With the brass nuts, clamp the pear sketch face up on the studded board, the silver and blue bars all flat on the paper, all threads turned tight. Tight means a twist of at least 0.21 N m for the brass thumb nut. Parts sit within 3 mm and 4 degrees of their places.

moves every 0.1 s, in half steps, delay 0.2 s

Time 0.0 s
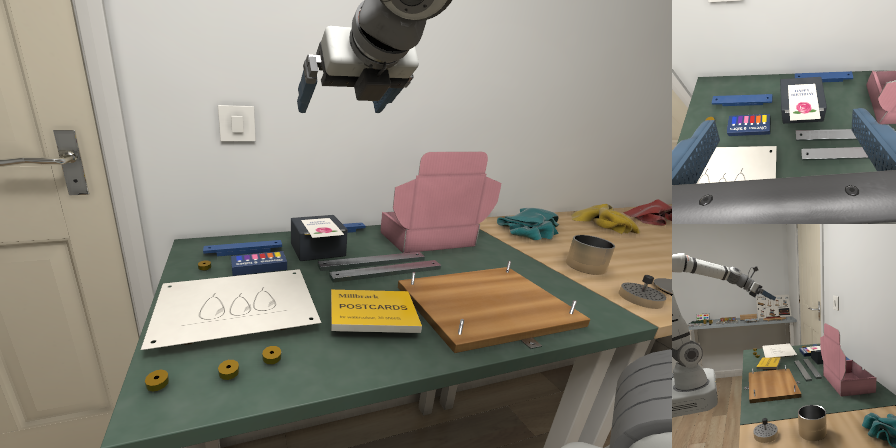C521 R501503384474555580595498532110e585458277

hold
R496510505499498506500
R491526511498496514500
R484548519495494524500
R478566521492490530500
R475584520485486538500
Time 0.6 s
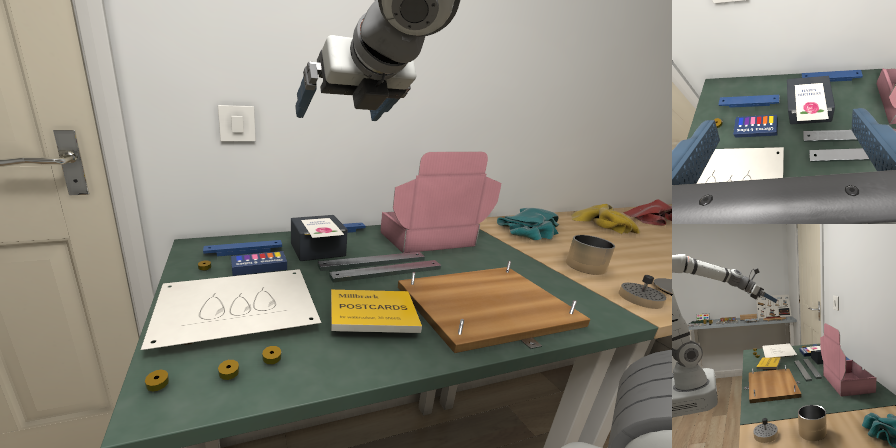C521 R499507386469554579594504534110e584458277

R474596519479484545500
R474600522474482549500
R474596526469478550500
R478590524466472545500
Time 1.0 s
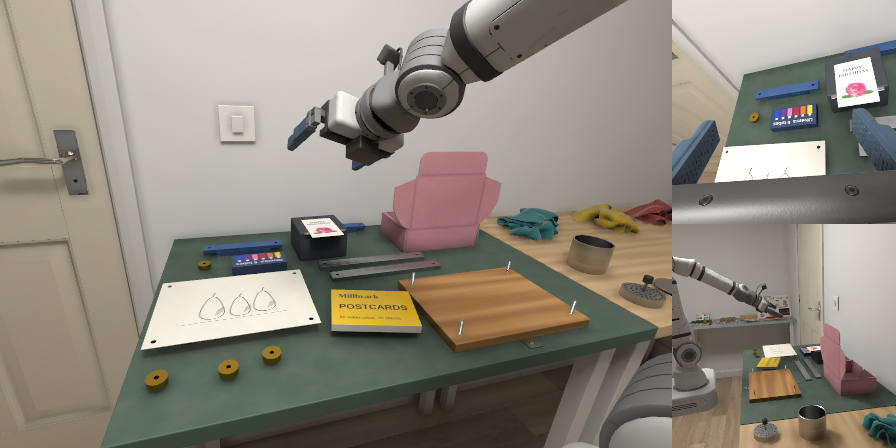C521 R494525391446550568584536540110e576456282

R483582517464470539500
R488576511461468531500
R493572508459464525500
R497568510457464519500
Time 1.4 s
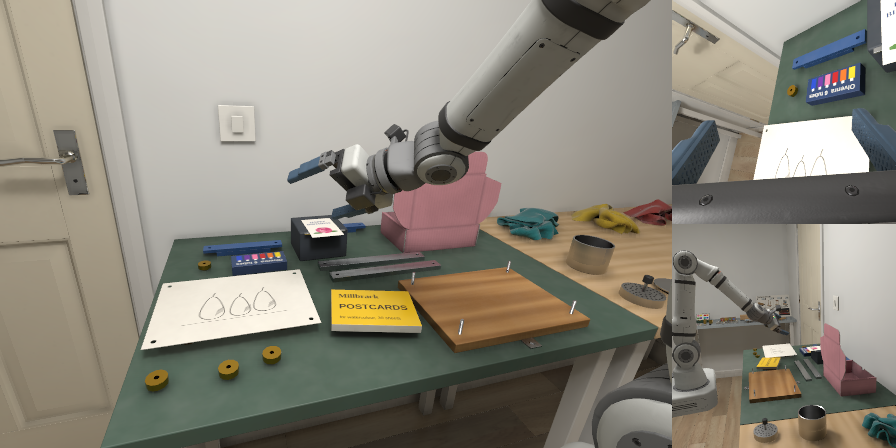C521 R490544395421543543560569541110e563456303

R500564510455464516500
R501558509457464512500
R503554508458464511500
R502552503460468507500
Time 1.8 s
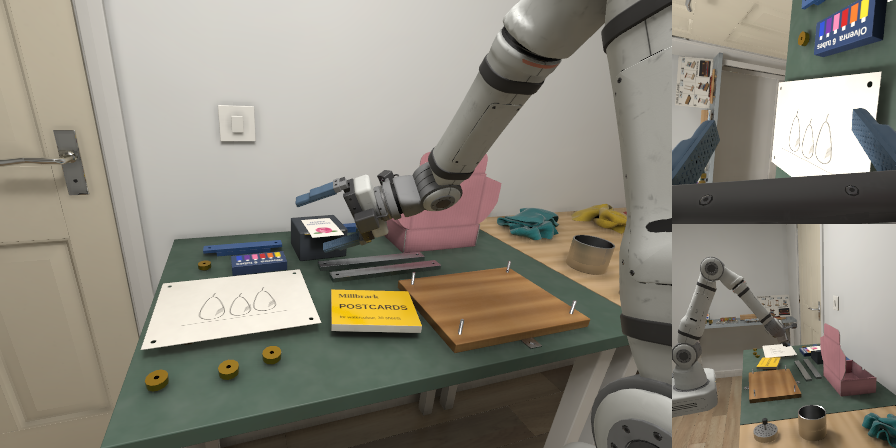C521 R489558397408539507540587528110e558464330

R500550500465472503500
R498544497478480501500
R492538496490490500500
R492524496
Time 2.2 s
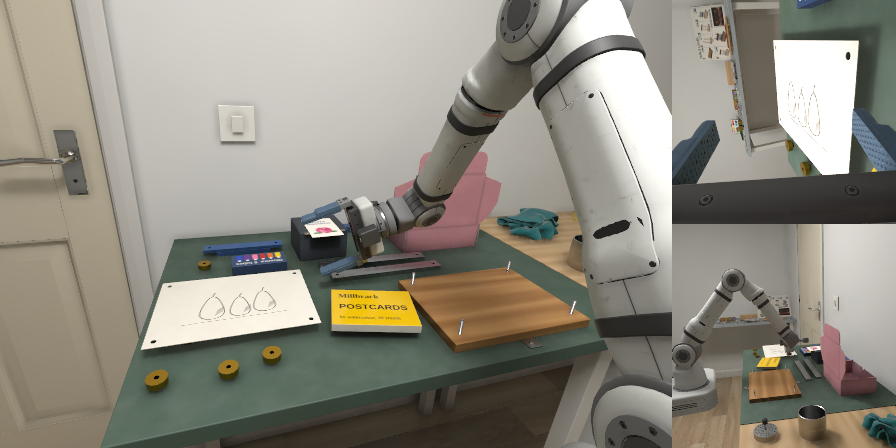C521 R489569398409533477531594511110e555477352

hold
hold
R500500500500500500500
hold
R497500500
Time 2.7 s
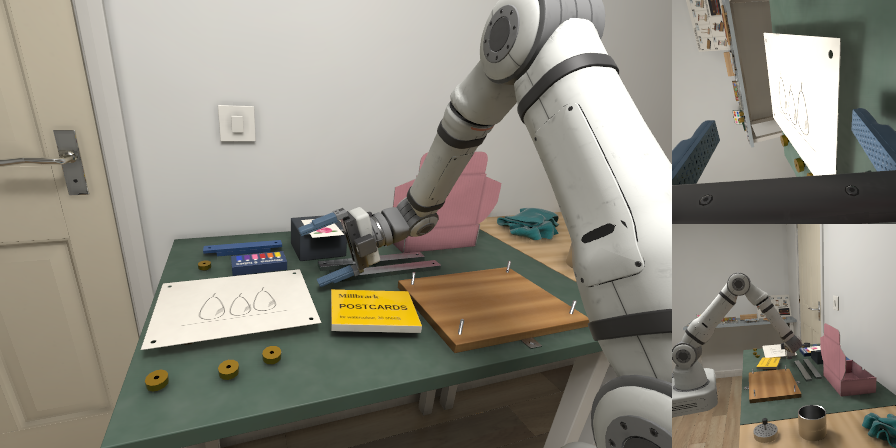C521 R488573397409533474531595509110e554481357

R485504493
R475508489
R469512488
R469512491
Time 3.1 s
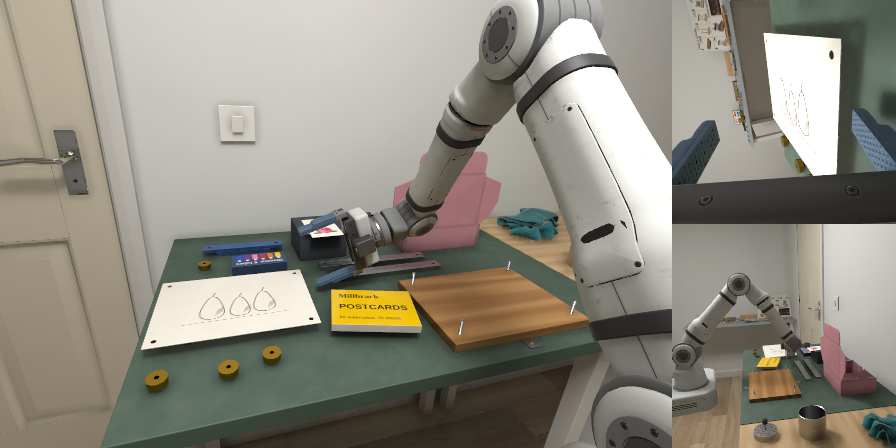C521 R487574397409532473531595509110e553482357

R470510490
R474508492500500500460
R486502495500500500460
R497496500500500500460
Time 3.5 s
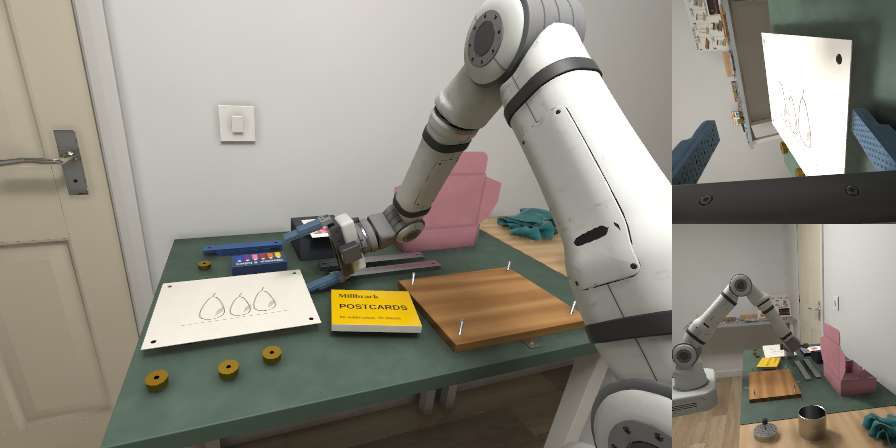C521 R480576395409533473531595509110e549483358

R503488500500500500460
R503486500500500500460
R503482500500500500460
R503480500500500500460
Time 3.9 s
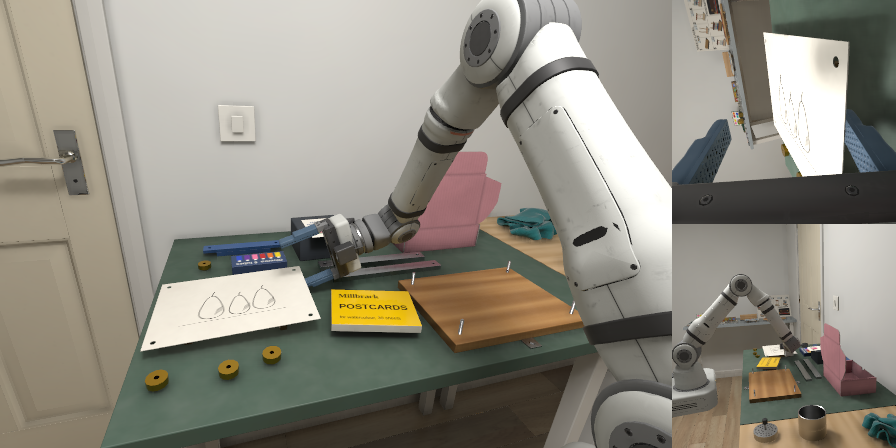C521 R479576394409533473531595509085e548482357

R503480500500500500460
R503484500500500500460
R501490502500500500467
hold
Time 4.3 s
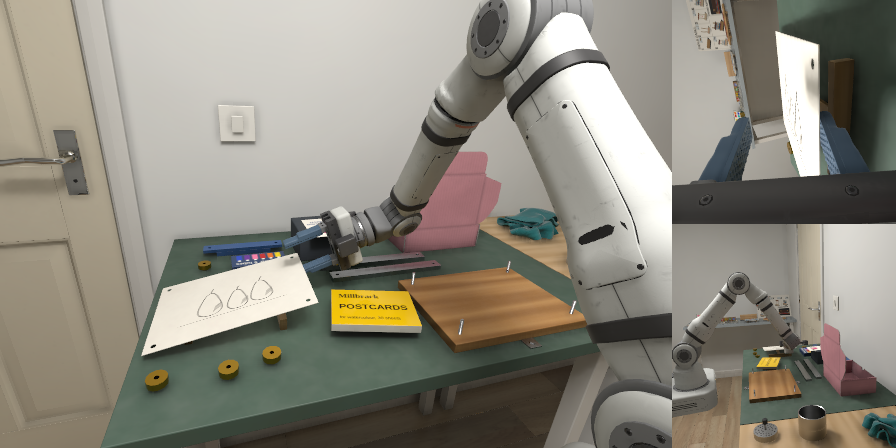C521 R479572394409533473531595509049e549480355

R500500500
R500500500500500500478
hold
hold
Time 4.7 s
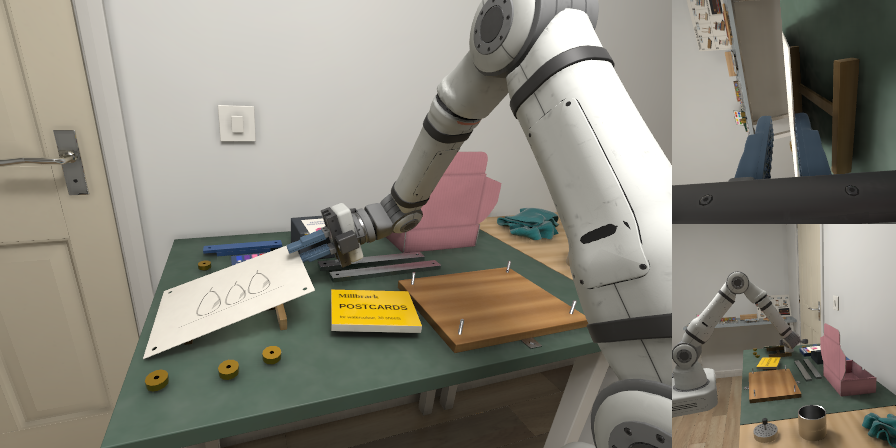C521 R479571395409533473531595509016e549480354

hold
hold
hold
R504482499
R510464500
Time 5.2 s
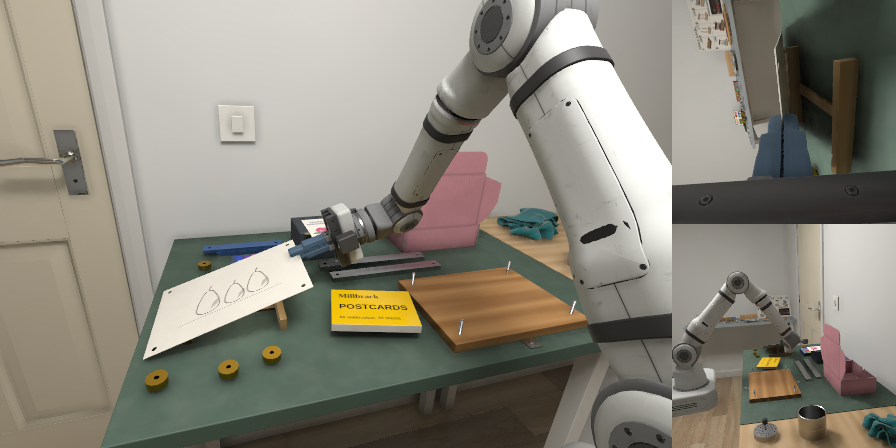C521 R479571395409533473531594509000e549480354

R531454502
R556456506
R582464507
R598472508
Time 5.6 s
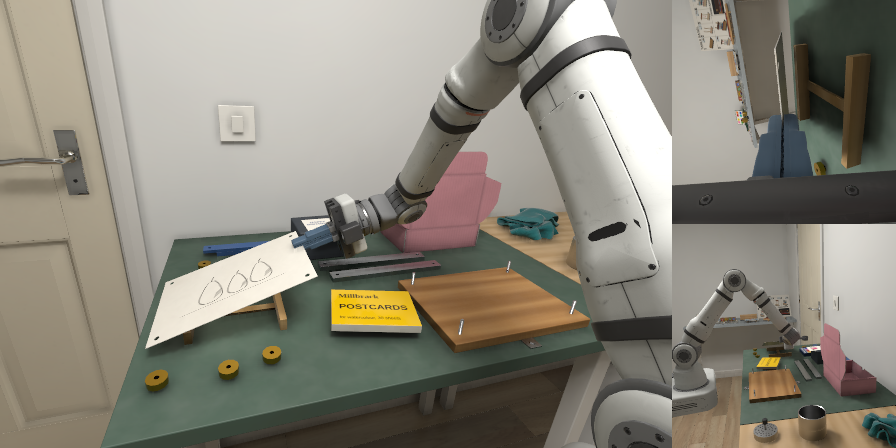C521 R482565395409533473532594509000e552477351

R606478509
R610484511
R610488511
R610490511
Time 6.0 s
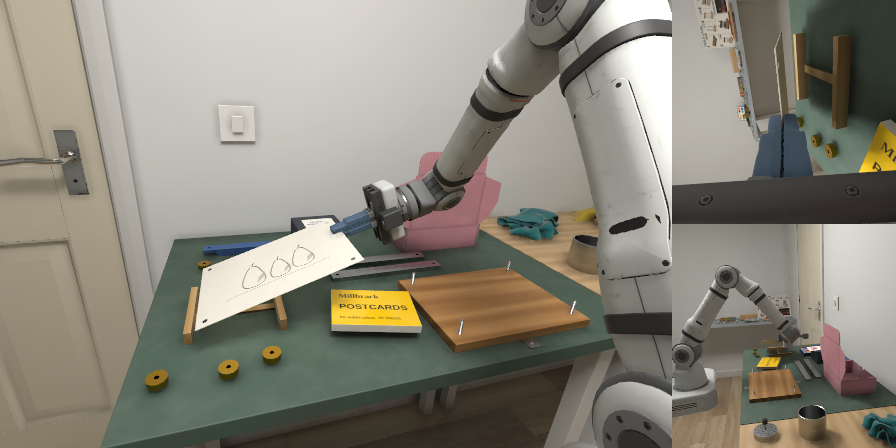C521 R501558397409533474531594509000e562473348

R610490511
R610492511
R610492511
R611492510
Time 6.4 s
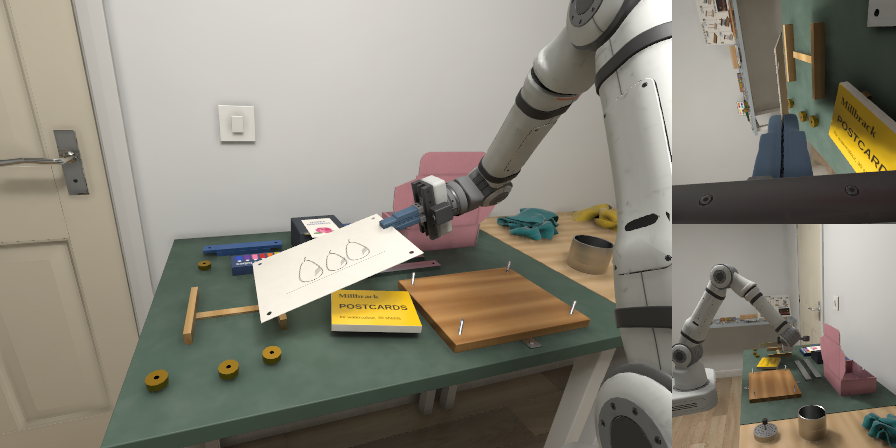C521 R525556399409533474531595509000e573473348

R611492510500500500500
R610494511
R610494511
R610494511
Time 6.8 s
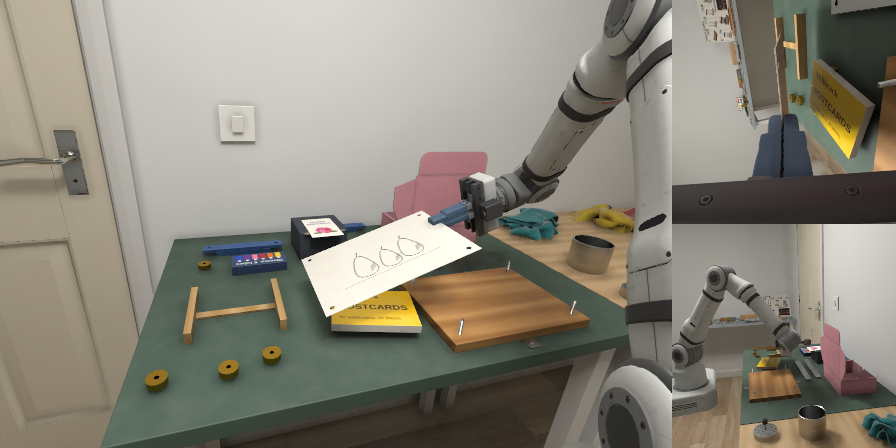C521 R548554401409533474531594509000e583475349

R611496510
R610498511
R607502511
R601506510
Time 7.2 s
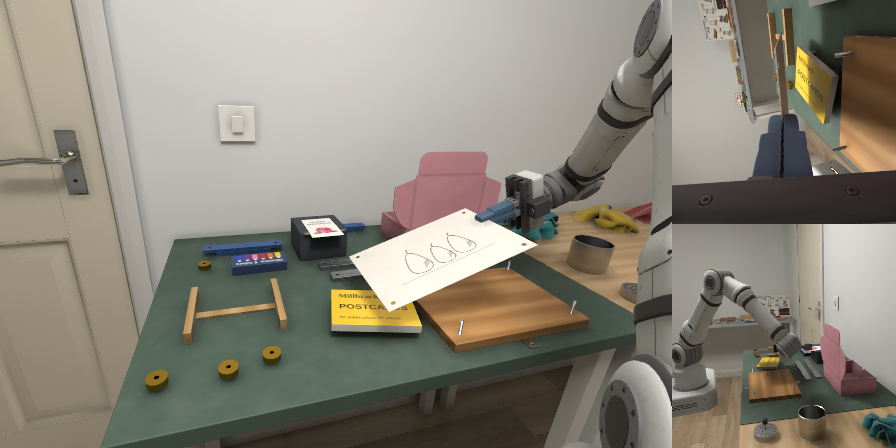C521 R572553403409533474531594509000e595479351

R585514508
R566522506
R538528505
R517528503
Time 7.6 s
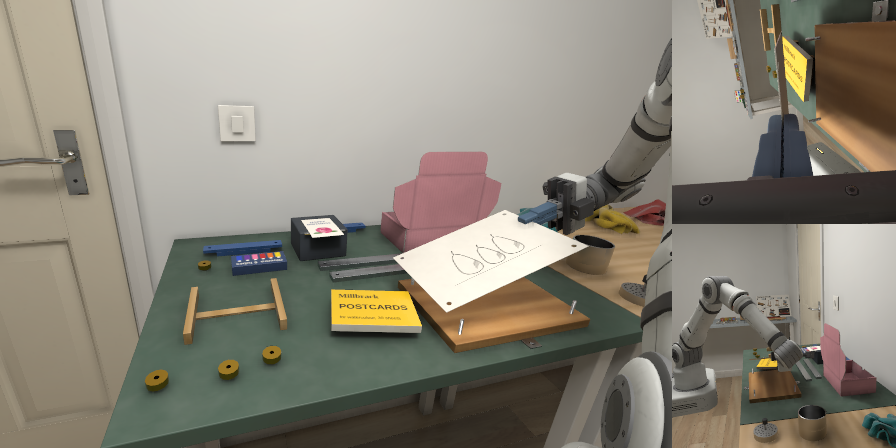C521 R593554405409533474531594509000e606486353

R503520500
hold
hold
hold
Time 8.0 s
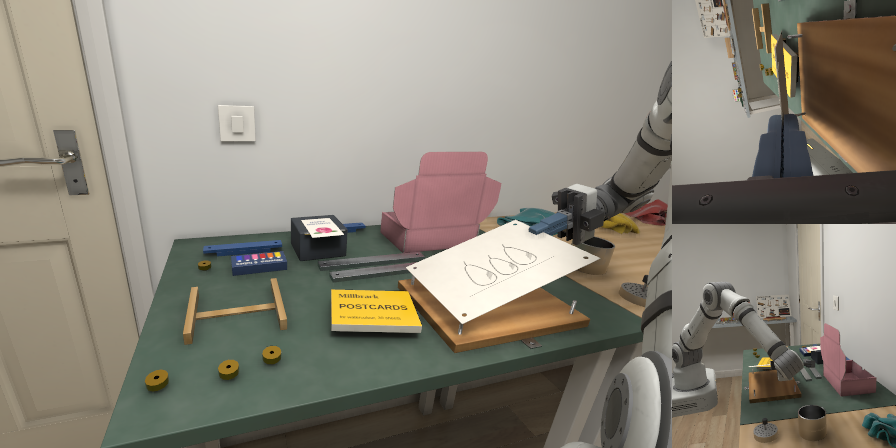C521 R598559406409533473531594509000e609490356

R498502504
R499506506
R498508504
hold
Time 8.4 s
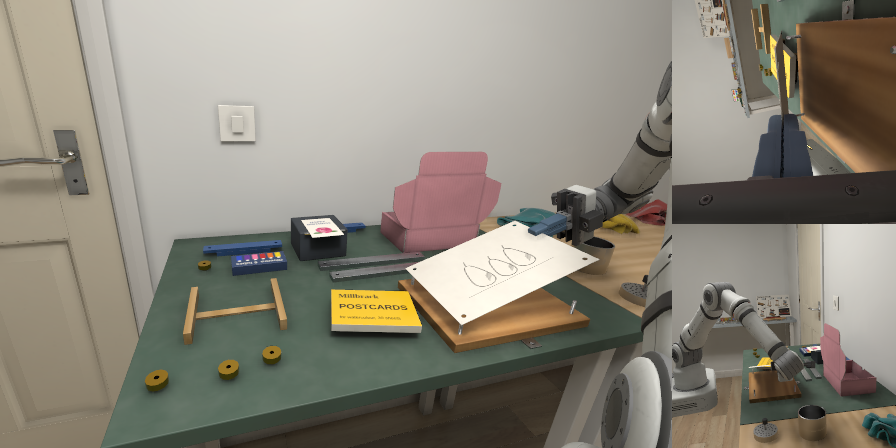C521 R598560406409533474531594509000e609491356

R500504500
R500506500
R500508500
R500506500
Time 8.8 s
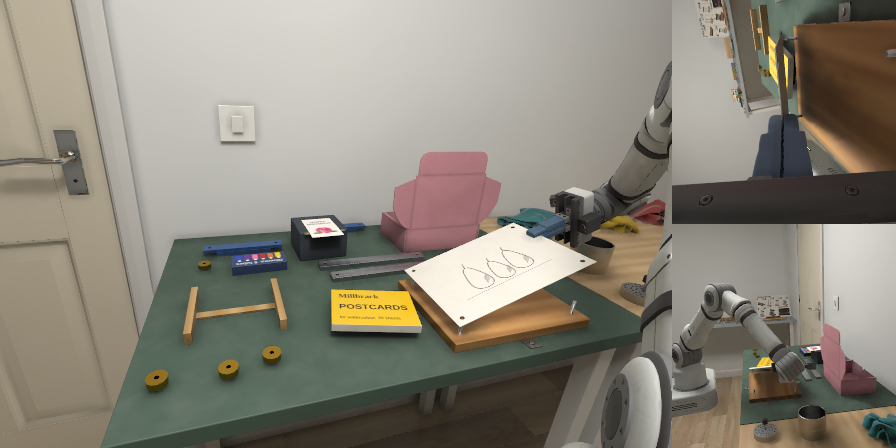C521 R598561407409533473531594509000e610492357

R500508500
R500510500
R500510500
R500512500
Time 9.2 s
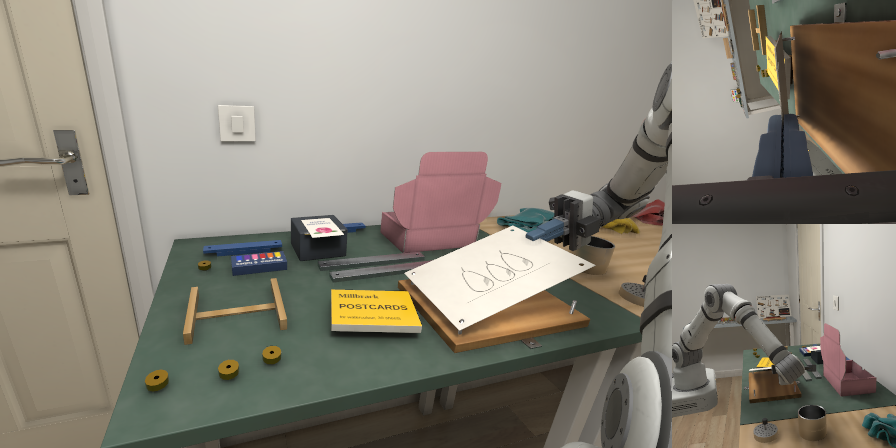C521 R598563407409533473531594509000e610492357

R500514500
R500514500
R500510500
R502508499
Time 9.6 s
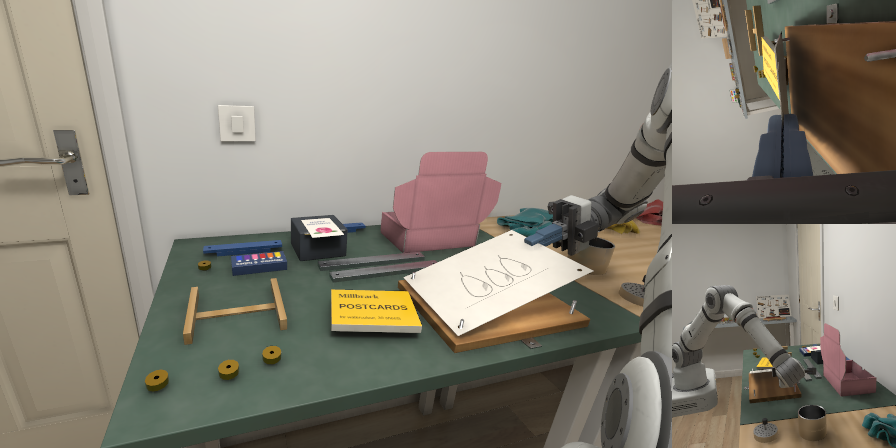C521 R598566407409533474531594509000e610494358

hold
hold
hold
R499504498500500500540
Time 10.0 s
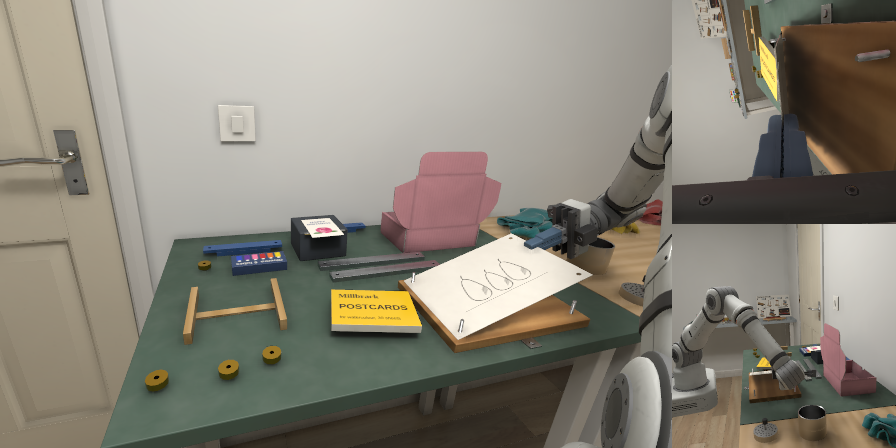C521 R598567407409533473531594509000e611495359

R499508498500500500540
R500512500500500500540
R498512501500500500540
R498512501500500500540
R500512500500500500540
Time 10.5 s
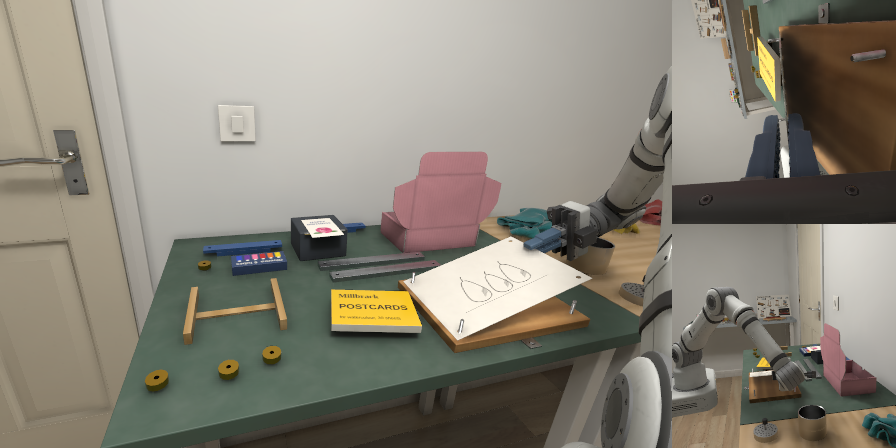C521 R598569407409533473531594509011e611495359

R500512500500500500540
R500510500500500500540
R500506500500500500540
R500502500500500500540
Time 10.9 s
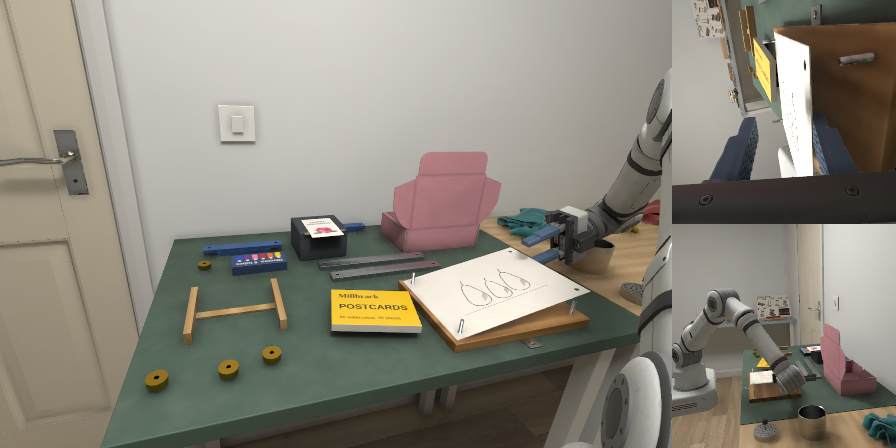C521 R598571407409533473531595509047e612497360

R502498499500500500540
R500498500500500500536
hold
hold
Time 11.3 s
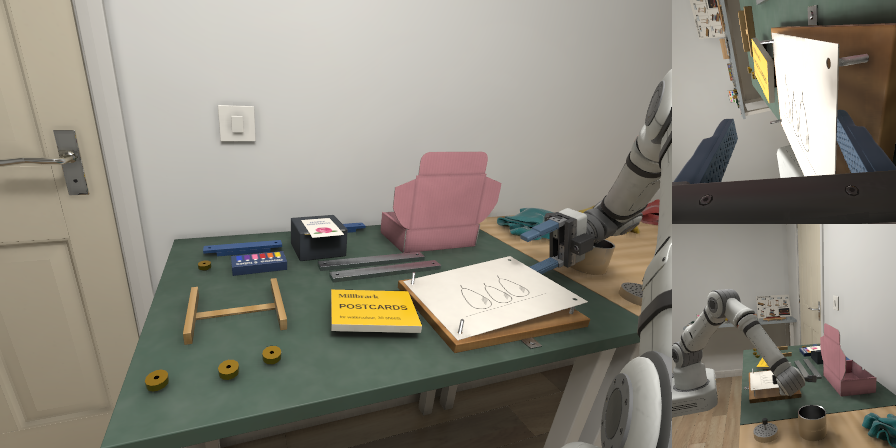C521 R598572407409533473531595509083e612497360

hold
hold
hold
R511500502
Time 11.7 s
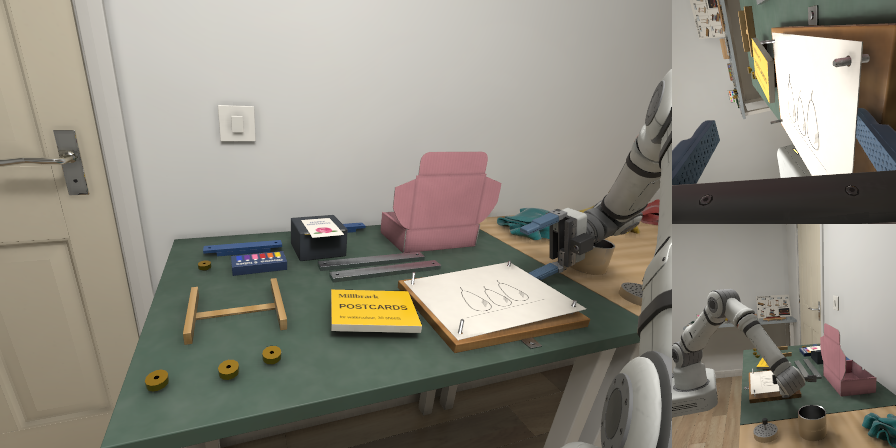C521 R598572407409533473531595509110e612497360

R521500505
R526500506
R525498507
R522492506
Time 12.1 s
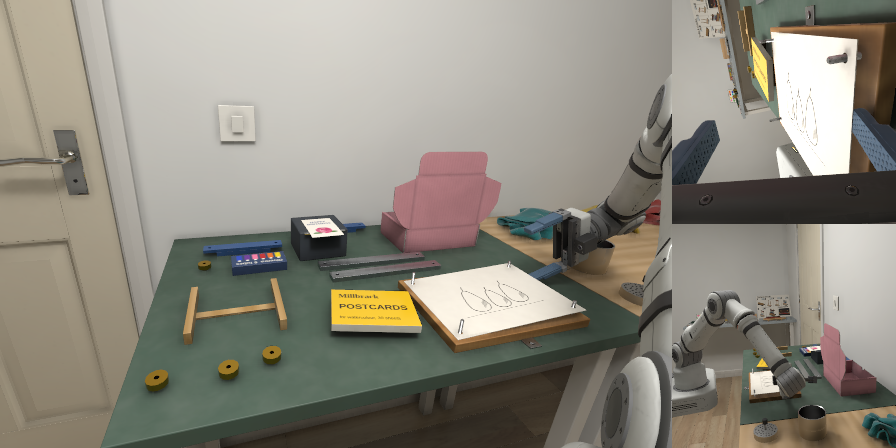C521 R601572408409533473531595509110e613498361

R519484506
R514474505
R504466502503500500491
R484464502512494496500
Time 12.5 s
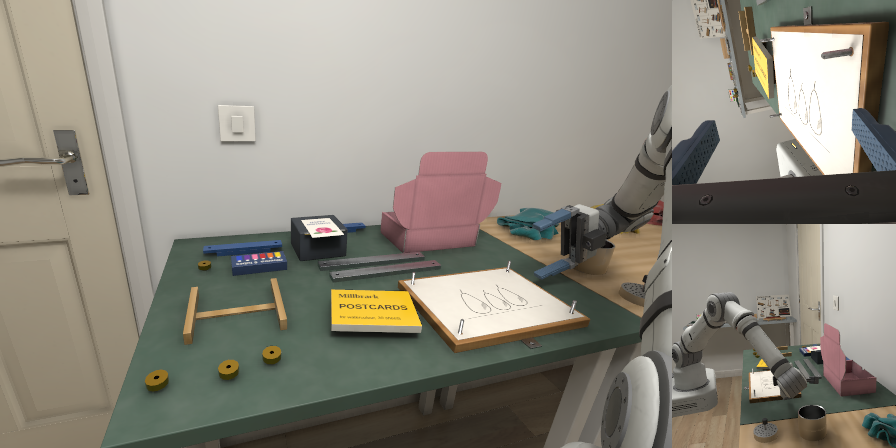C521 R605570409409533473531595509110e615500361

R461468501524490492478
R435476503539484492500
R418486506547478493481
R404498511552474497500
